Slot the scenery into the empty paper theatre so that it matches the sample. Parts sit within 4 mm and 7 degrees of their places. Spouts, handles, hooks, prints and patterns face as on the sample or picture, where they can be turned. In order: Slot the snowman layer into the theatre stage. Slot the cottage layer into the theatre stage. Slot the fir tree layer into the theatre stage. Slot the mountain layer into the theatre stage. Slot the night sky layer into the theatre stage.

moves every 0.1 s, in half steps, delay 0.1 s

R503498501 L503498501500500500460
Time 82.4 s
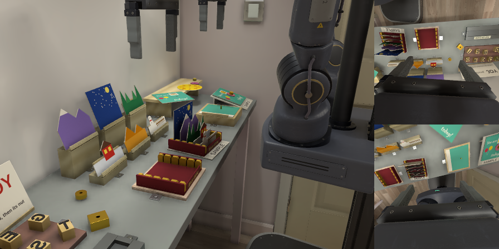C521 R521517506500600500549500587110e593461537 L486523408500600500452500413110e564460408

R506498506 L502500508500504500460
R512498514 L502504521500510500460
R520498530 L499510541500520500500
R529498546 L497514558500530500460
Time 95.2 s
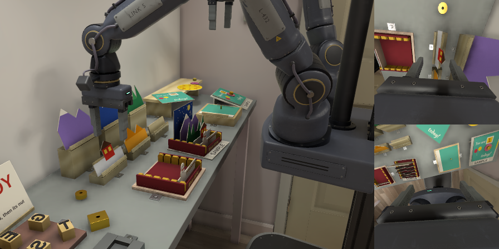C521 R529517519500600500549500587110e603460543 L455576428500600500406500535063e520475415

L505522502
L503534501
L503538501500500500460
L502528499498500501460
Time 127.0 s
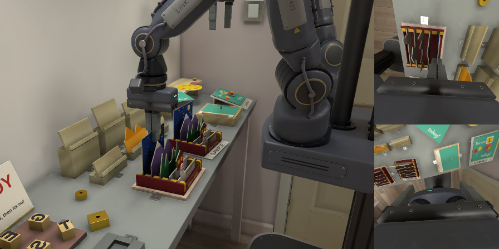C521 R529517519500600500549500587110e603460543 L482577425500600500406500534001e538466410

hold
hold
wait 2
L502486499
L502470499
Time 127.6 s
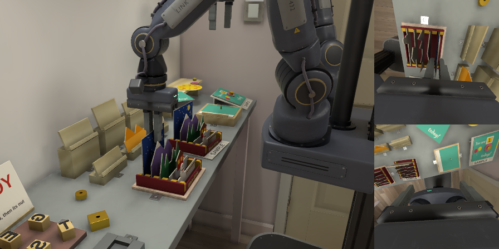C521 R529517519500600500549500587110e603460543 L482577425500600500406500534010e538466410

L502446499
L501426497500500500540
L498412488500500500540
L493412479500500500540
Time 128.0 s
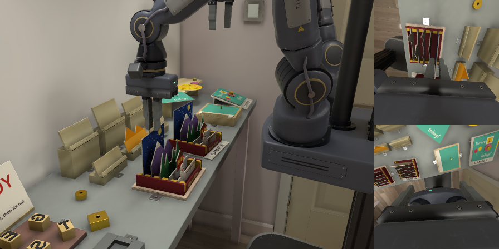C521 R529517519500600500549500587110e603460543 L481566424500600500406500534010e545463410

L492424477500500500540
L494440480500500500540
L498462488500500500540
L501480493500500500540
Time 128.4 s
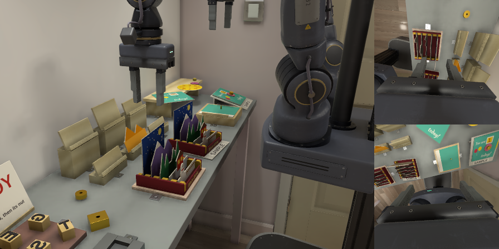C521 R529517519500600500549500587110e603460543 L480550420500600501406500534050e552462409

L501492497499500498540
L502498499500500500534
hold
hold
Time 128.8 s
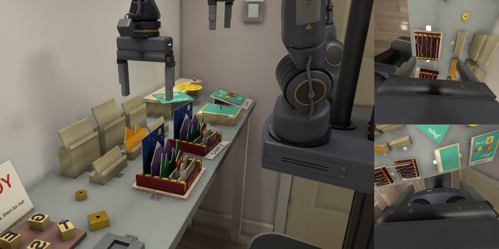C521 R528517519500600500549500587110e603460543 L479548419500600501406500534105e552461409

L503498501
hold
hold
hold
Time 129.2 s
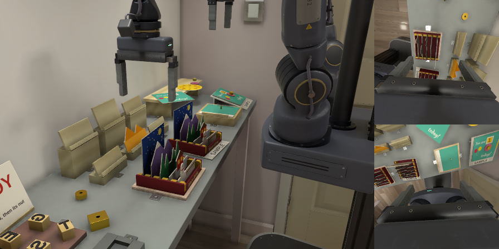C521 R529517519500600500549500587110e603460543 L479548419500600501406500534110e552461409

hold
hold
hold
hold
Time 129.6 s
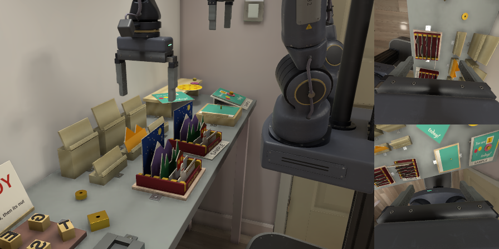C521 R529517519500600500549500587110e603460543 L479548419500600501406500534110e552461409

done
